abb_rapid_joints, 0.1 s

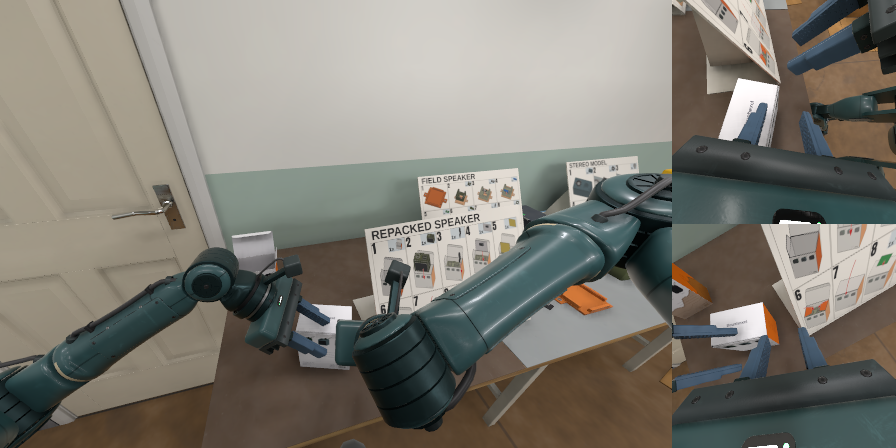R joints 101 17 -101 139 -122 98 121, 351 -39 166, 64 0 -77, 1 -100 1, 40. L joints 40 44 -42 128 82 -73 153, 358 50 142, 5 -71 -71, -100 1 -8, 46. Torso joints 362. Base. Camera 119 7 514, 86 5 -51, 6 -100 0
T_ROB_R: MoveAbsJ [101.5,17.4,-100.8,138.5,-122.0,97.8,120.7], vmax, fine, tool0;
T_ROB_R: g_MoveTo 39.8;
T_ROB_L: MoveAbsJ [39.5,43.9,-42.3,128.3,81.7,-73.2,153.0], vmax, fine, tool0;
T_ROB_L: g_MoveTo 46.0;
Set_torso [362.1];
Set_base [0.0,0.0,0.0];

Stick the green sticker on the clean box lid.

T_ROB_R: MoveAbsJ [106.4,30.5,-103.1,139.9,-126.6,88.7,100.3], vmax, fine, tool0;
T_ROB_L: MoveAbsJ [39.4,44.0,-42.3,128.3,81.8,-73.1,152.9], vmax, fine, tool0;
